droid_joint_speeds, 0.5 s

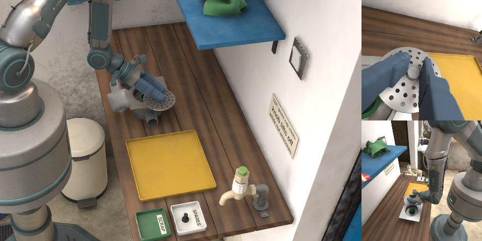R joints -24 52 135 -127 58 -1, 508 28 956, 67 -44 -59, -48 -87 11, 20. Torso joints 334. Camera -36 -1185 2176, 33 63 -71, 91 -42 5

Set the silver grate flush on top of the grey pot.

[-0.38, 0.06, -0.17, 0.43, -0.09, -0.10, 1.00, 0.000]
